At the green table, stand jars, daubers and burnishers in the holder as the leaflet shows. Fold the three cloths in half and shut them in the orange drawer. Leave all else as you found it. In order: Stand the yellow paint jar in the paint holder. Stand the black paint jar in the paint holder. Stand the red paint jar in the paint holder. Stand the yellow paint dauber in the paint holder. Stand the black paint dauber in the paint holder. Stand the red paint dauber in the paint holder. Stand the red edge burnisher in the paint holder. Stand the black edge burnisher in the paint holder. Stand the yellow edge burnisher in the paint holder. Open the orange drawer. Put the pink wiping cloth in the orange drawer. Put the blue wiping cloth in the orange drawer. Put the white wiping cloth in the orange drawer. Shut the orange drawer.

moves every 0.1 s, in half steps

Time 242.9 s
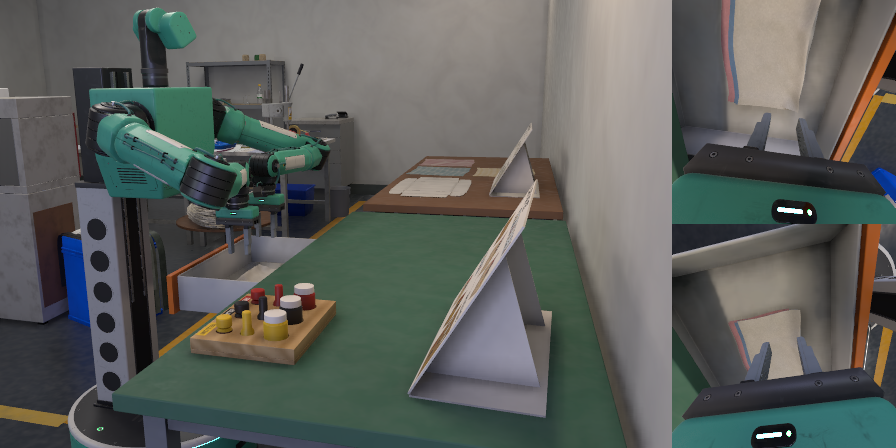C512 R430614673500600500404500528038e430549581 L445615721500600500404500528038e477560807

B478500500
B462500500
B450500500
B443499500
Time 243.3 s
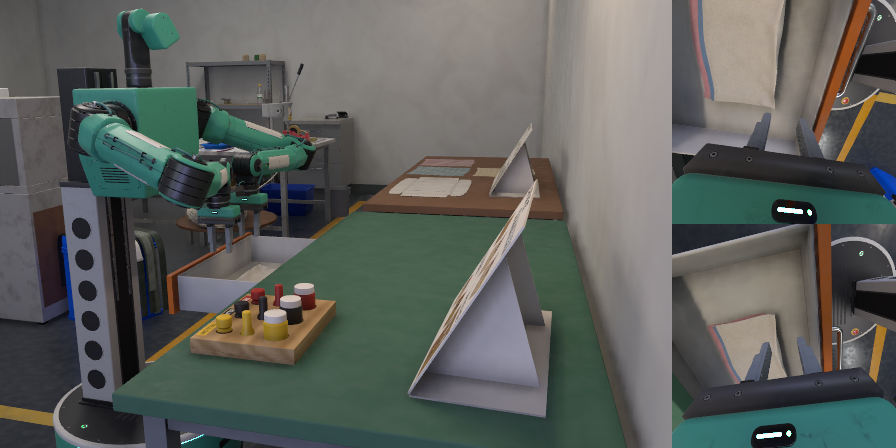C512 R414614678500600500404500528038e417549585 L429614725500600499404500528038e464560811

B442499500
B446500501
B455500501
B468500500
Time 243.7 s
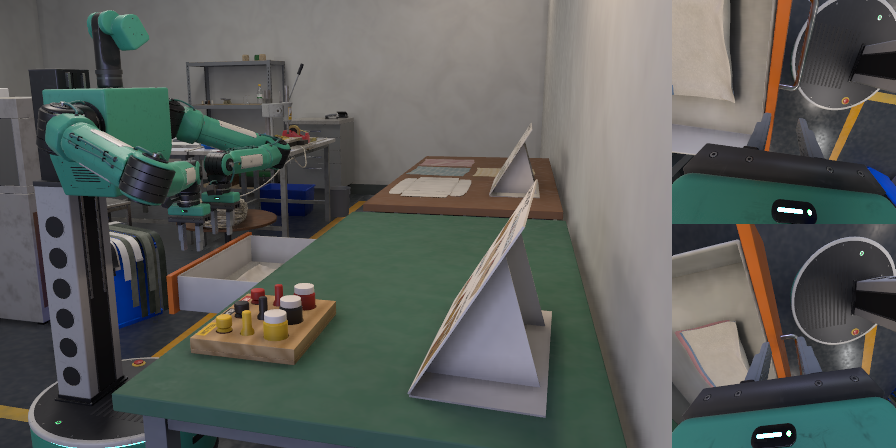C512 R395614683501600500404501528038e396549591 L410614731500600499404500527038e442560817

B485500500
hold
hold
hold
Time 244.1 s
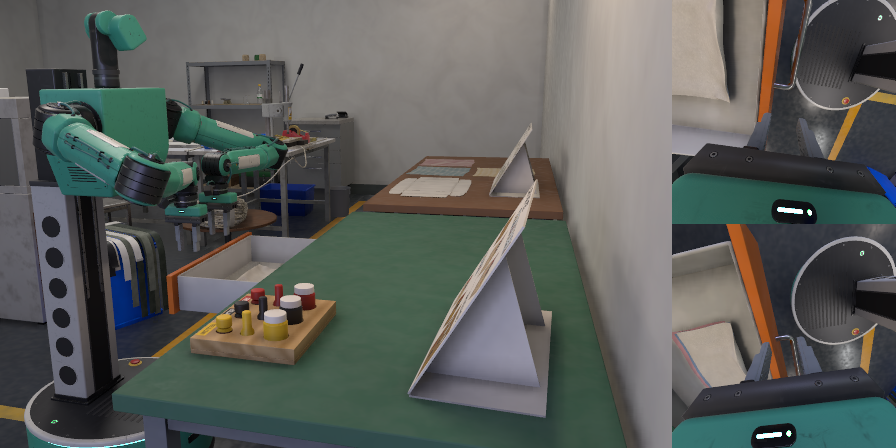C512 R392615684500600500404500528038e392549592 L407615731499600500404499527038e439560818

hold
hold
hold
hold
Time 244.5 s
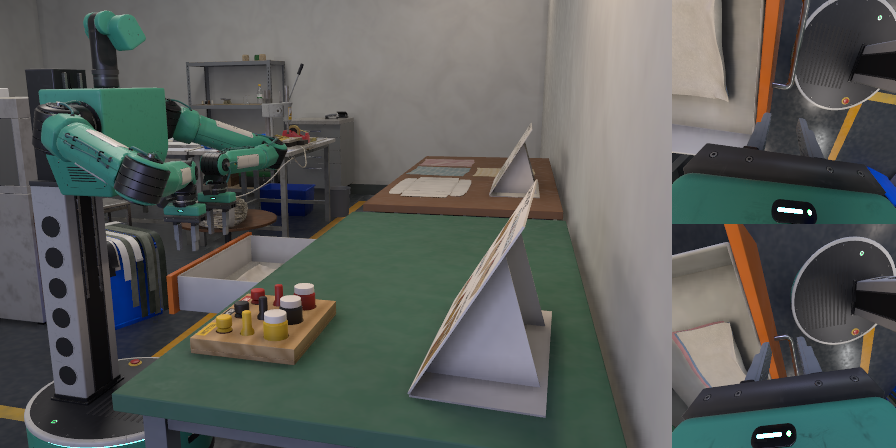C512 R392614684500600500404500528038e392549592 L407615732500600499404500527038e439560818

hold
hold
L501494505500500500504
L508490514500500500505
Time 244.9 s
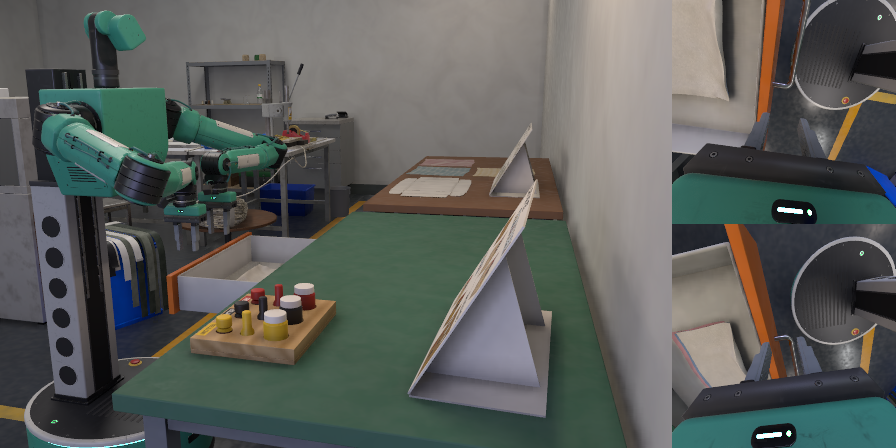C512 R392614684500600500404500528038e392549592 L407614732500600500404500527042e439560818

L515484525
L521476536500500500506
R497500505 L529470545
R497500512499500497503 L532466552500500500505
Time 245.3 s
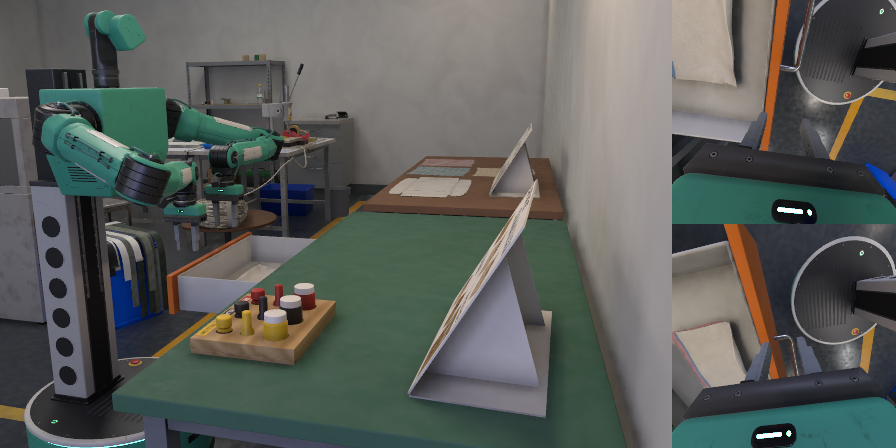C512 R392615685500600500404500528039e392550592 L412609740500600499404500527054e435554828

R495500523 L534464556
R495500532499500497494 L536464557500500500504
R492502540499500497500 L538464553
R493504543499500495500 L535466547
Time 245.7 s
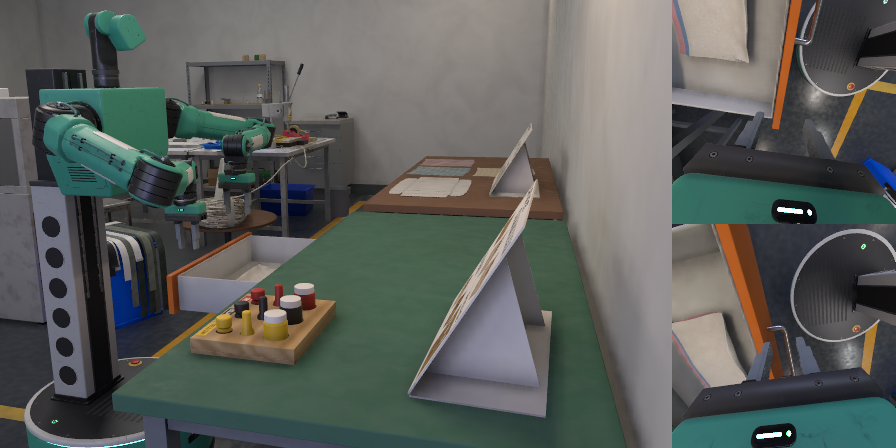C512 R391615692503600499404503528035e397552599 L420601752499600499404500527058e427545843

R494502529e512528531 L520480529
R497500510e490540508 L506492509
Re478546494
R498502503501500498503e484542504 L505494503501500498505
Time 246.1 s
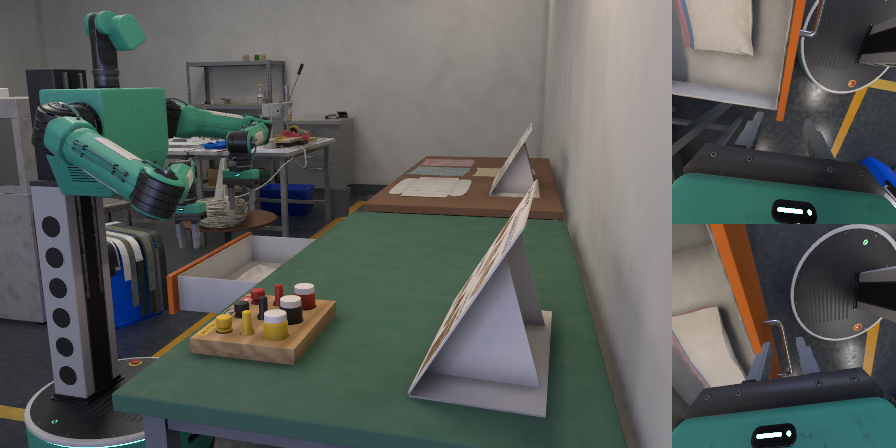C512 R390615694504600499404504528037e397559603 L422600755499600499404500527058e424542847

R499506521499500495500e503530525 L522482522
R500512535496500488496 L537472536500500500496
R505516538494500482500 L546468540
R508520533495502481500 L547468535
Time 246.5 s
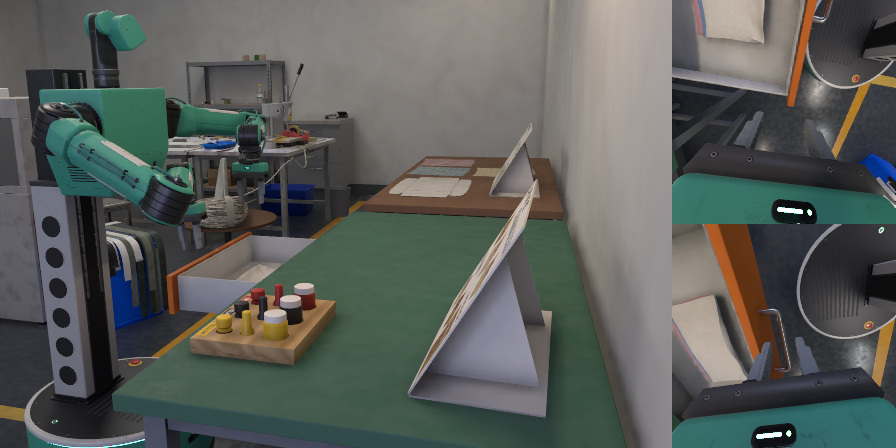C512 R391618701513599496405514528034e400565611 L431594762499600499404500527060e418538853

R510522527495500478500 L546468532
R509524524494500475500e521506550 L544470531
R506524520492500474500e525496552 L539474528
R505522515493500473500e521496550 L530478523
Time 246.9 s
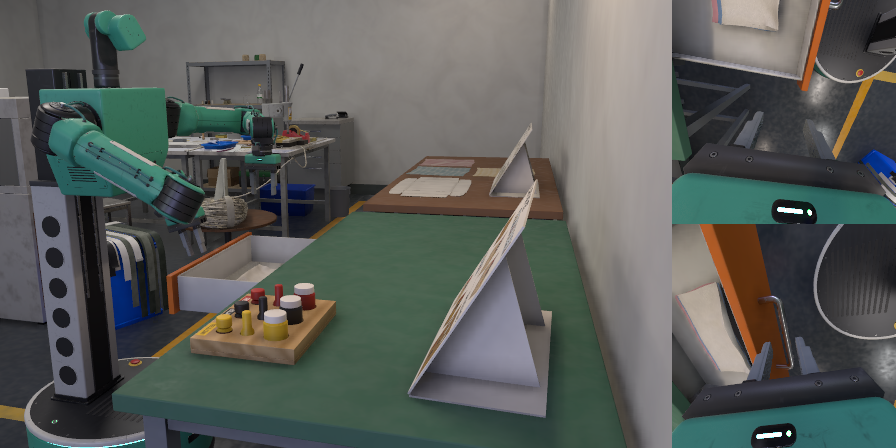C512 R393624706530595491409531527034e404566621 L440589769499600499404500528060e414534857

R501522510491500472500e514508546 L521484515
R499520506491500472500 L512490507
R498518503492500474500
R499514502494500480500
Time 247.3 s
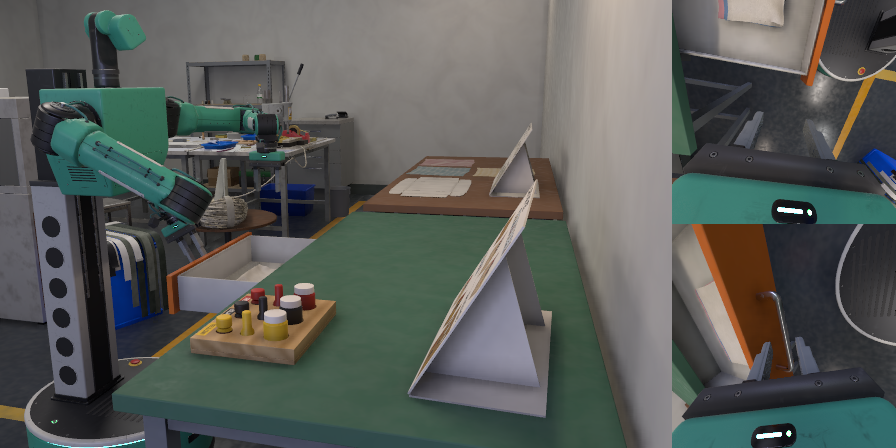C512 R394628708546588486416548525034e406569631 L442587770499600499404500527060e412533858

R497510501497500486500
R497504501498500492500
hold
hold
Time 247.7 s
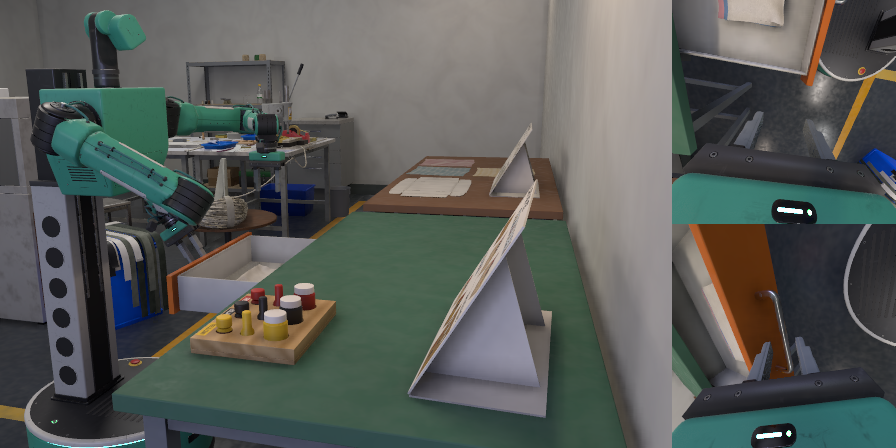C512 R394629708552584485419554524034e406570634 L442587770500600499404500527060e412533858

hold
hold
R497500498
L497496498
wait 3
R501502498499500497500e506492506
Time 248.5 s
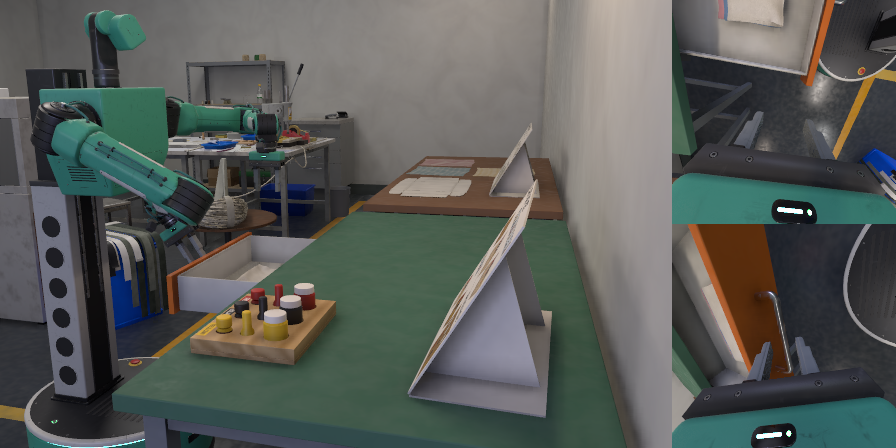C512 R394629708552584485419554524034e406570634 L442587770500600499404500527060e413533858

R502504497499500495500e512484512
R505508496496500491500e514482520
R508510498497500486500e515482525
R511514497496500484500e517478534
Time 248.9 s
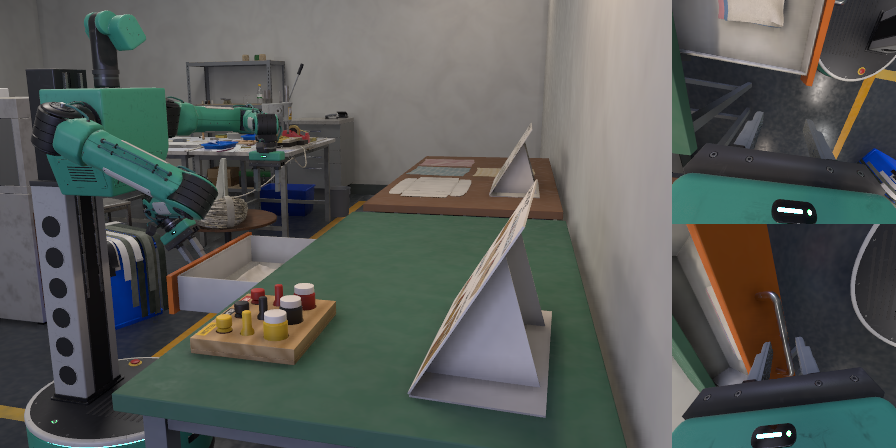C512 R395631707557580483423560523034e409567638 L442587770500600499404500527060e413533858

R512516496496500484500e519472542
R512516496496500484500e516476540
R509514496497500486500e510486534
R505508496496500491500e510486527
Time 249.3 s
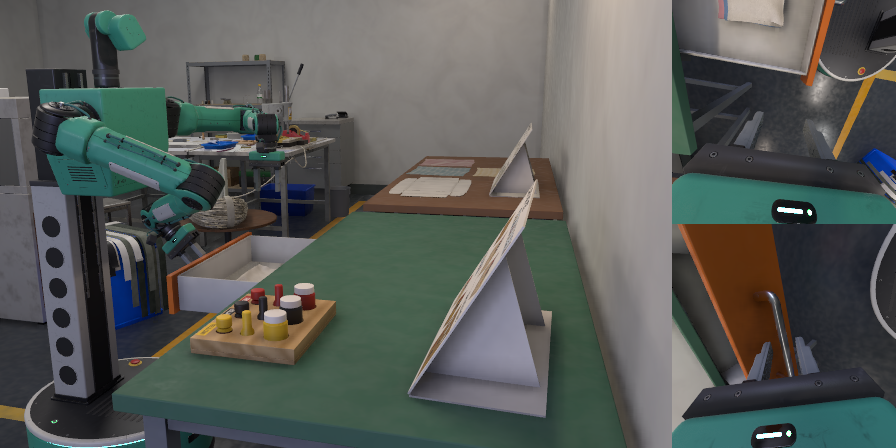C512 R398635707566573481430569521034e412563646 L442587770500600499404500527060e413533858

R503506495497500493500e508486521
Re504490512
hold
hold
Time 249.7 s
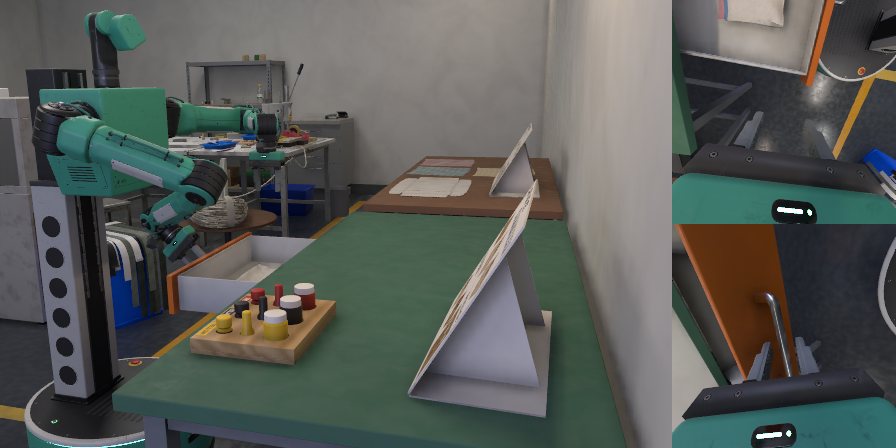C512 R398636706568570480432571520034e413561650 L442587770500600499404500527060e413533858

hold
R498498499500500500494
hold
hold
R497498501500500500494
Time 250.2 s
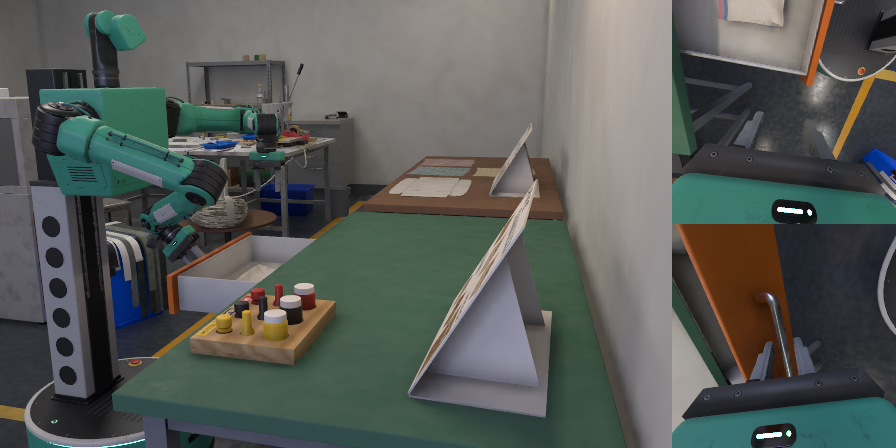C512 R398636706568570480432571520028e413561649 L442587770500600499404500527060e413533858

hold
R498500499501500498494
hold
R498498499500500500494
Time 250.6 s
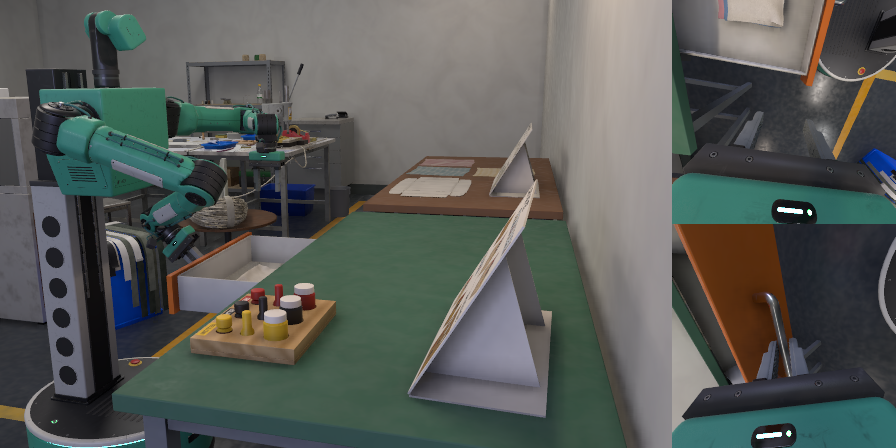C512 R398636706568570480433571520016e413561650 L442587770500600499404500527060e413533858

hold
R498498499500500500496
hold
hold
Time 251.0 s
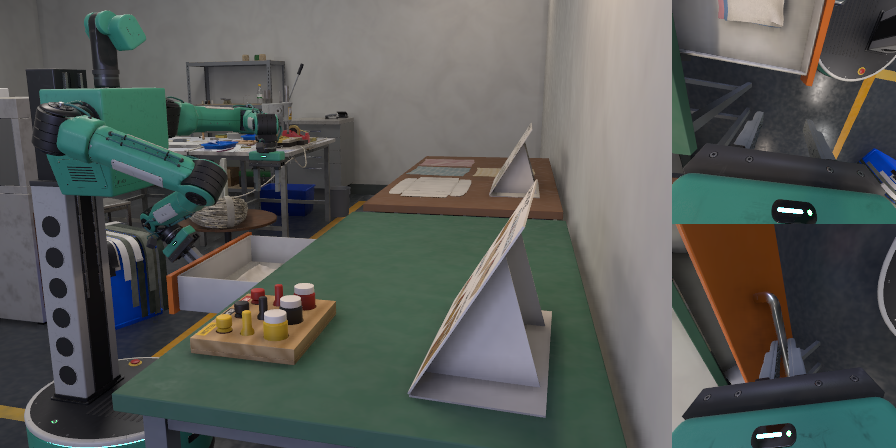C512 R398636706568570480432571519012e413561650 L442587770500600499404500527060e413533858

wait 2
R501498498
R504498498
R509498496
R516498493
R524498491
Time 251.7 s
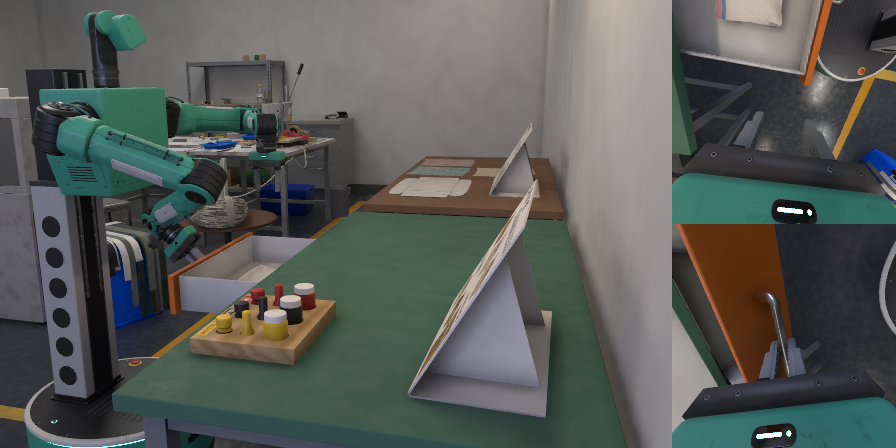C512 R400636706568570480432571519012e413560649 L442587770500600499404500527060e413533858

R532498489
R538498488
R544498485
R550498483
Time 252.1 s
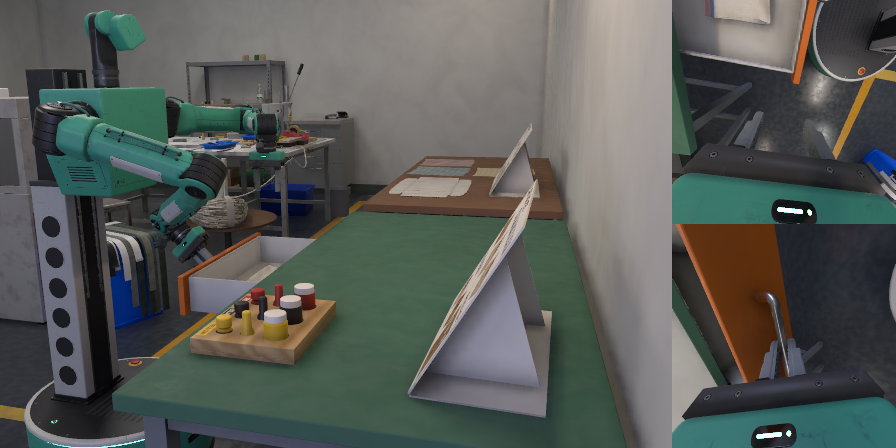C512 R408636704568571480432571519012e414555644 L442587770500600499404500527060e413533858

R553498483
R555496482
R556496480
R556496480
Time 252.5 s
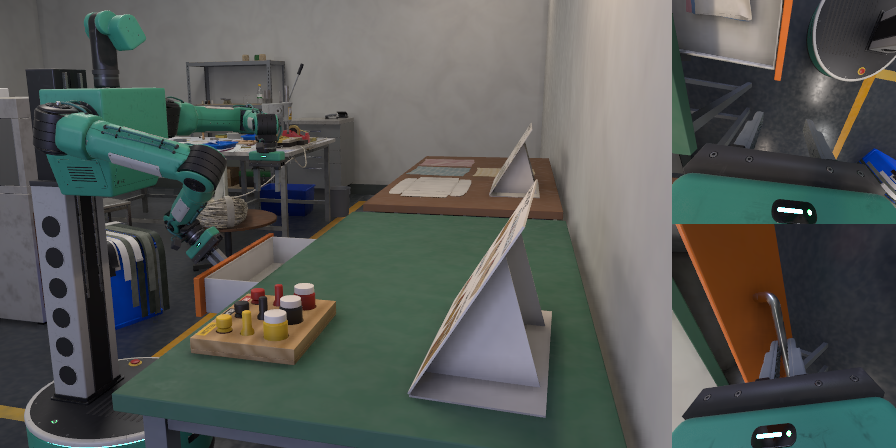C512 R419636700568571480432571519012e415549638 L442587770500600499404500527060e413533858

R556496480
R556496480
R556496480
R555496479e501476487
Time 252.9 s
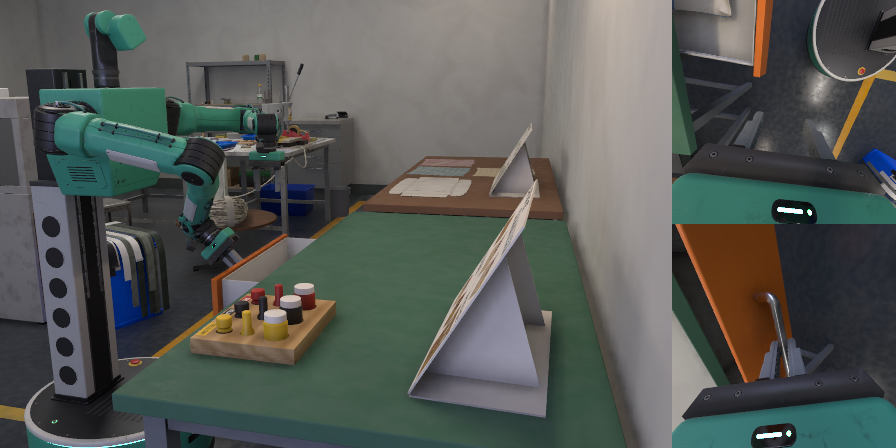C512 R431636697568571480432571519012e415545633 L442587770500600499404500527060e413533858

R555496479
R556496477
R556496477
R556496477
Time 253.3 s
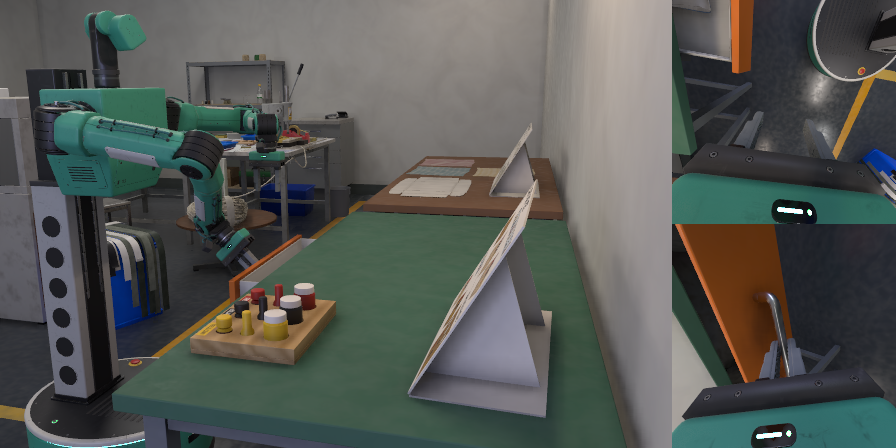C512 R443636693568571480432571519012e415541630 L442587770500600499404500527060e413533858

R556496477
R556496477
R556496477
R553496478e500488496
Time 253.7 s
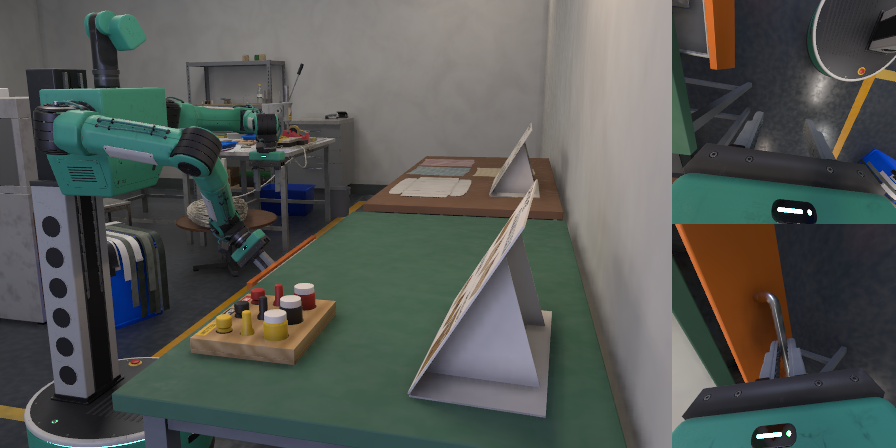C512 R455636690568571480432571519012e415538628 L442587770500600499404500527060e413533858

R548494478
R543496479
R539494482
R534494483
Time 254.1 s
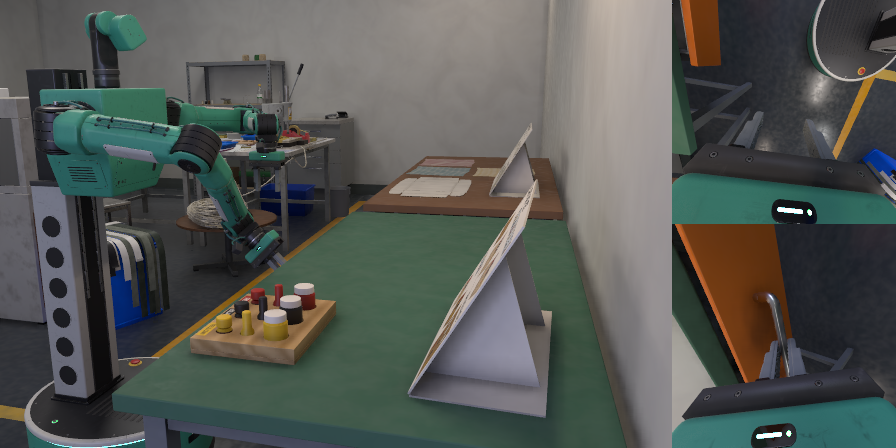C512 R464636687568571481432571519012e415537627 L442587770500600499404500527060e413533858

R528494484
R523494486
R517494487
R512494488
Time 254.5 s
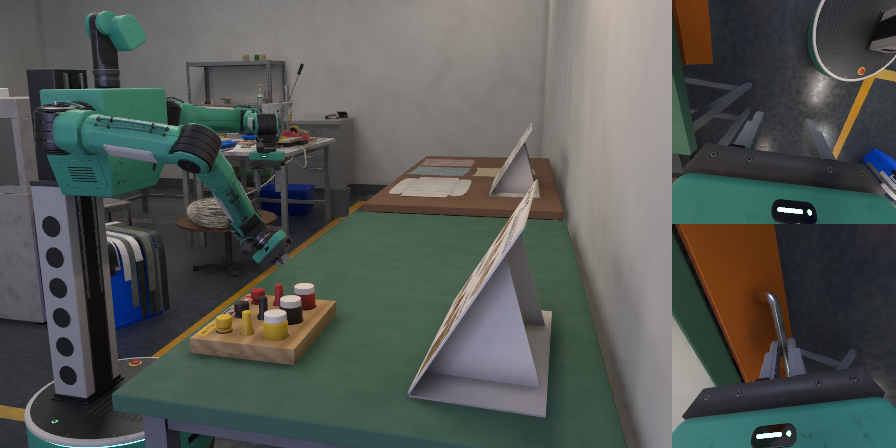C512 R470636686568571481432570519012e414537627 L442587770500600499404500527060e413533858

R509494489
R506494490
R503494490
R501494491
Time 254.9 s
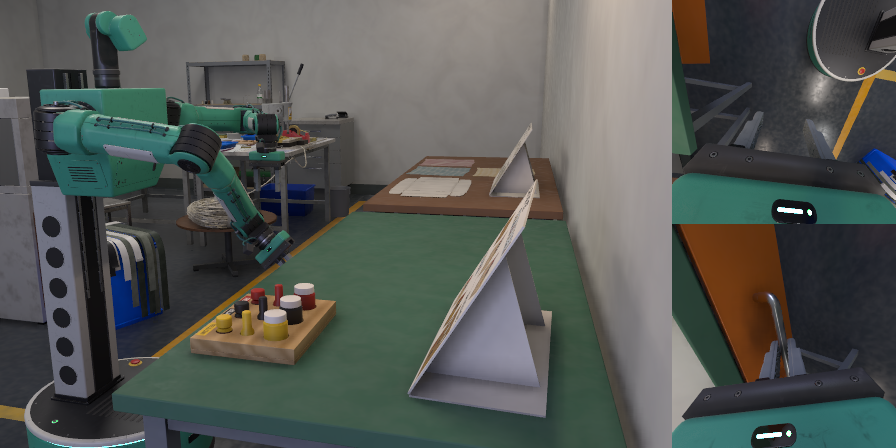C512 R471636685568571481432571519012e414537627 L442587770500600499404500527060e412533858

hold
hold
R503494490
R506494490
R509494489
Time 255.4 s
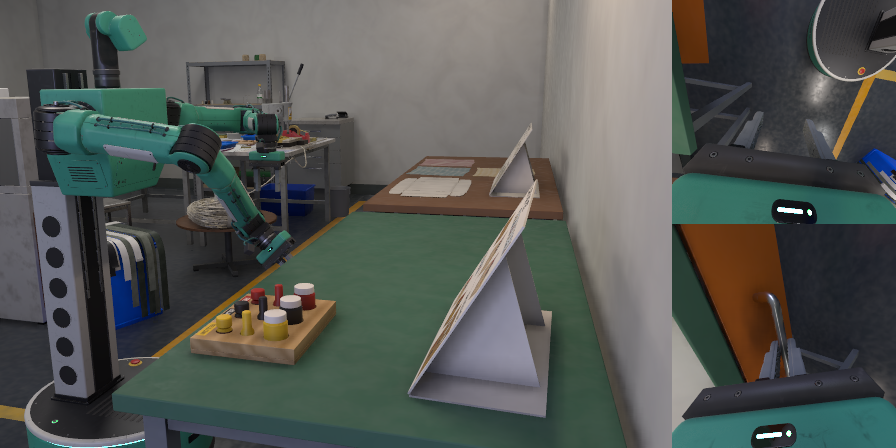C512 R472636685568571481432571519012e414537627 L442587770500600499404500527060e413533858

R507494488
R506494490
R503494490
R503494490
